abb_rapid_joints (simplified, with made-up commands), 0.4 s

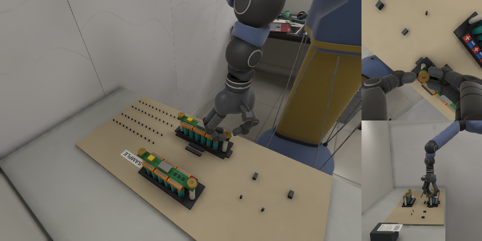R joints 114 48 -132 105 -63 9 -160, 739 -380 100, 0 0 -100, 56 -83 0, 24, tips 0 -24 158, 15 23 160, -15 23 160. Torso joints 703. Base. Camera 1147 -312 529, -64 -37 -67, -46 88 -5
MoveAbsJ [114.0,47.7,-132.4,105.2,-62.9,9.1,-160.3], v10, fine, tool0;
g_MoveTo 23.8;
Set_thumb [0.0,-23.6,158.1];
Set_index [15.2,22.7,160.2];
Set_middle [-15.2,22.5,159.9];
Set_torso [703.4];
Set_base [0.0,0.0,0.0];

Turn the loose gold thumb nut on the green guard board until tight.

MoveAbsJ [112.8,48.3,-130.6,104.9,-64.2,8.7,-159.9], v20, fine, tool0;
g_MoveTo 13.0;
Set_thumb [0.0,-17.9,158.5];
Set_index [15.2,15.7,160.2];
Set_middle [-15.2,18.6,160.0];
Set_torso [702.3];
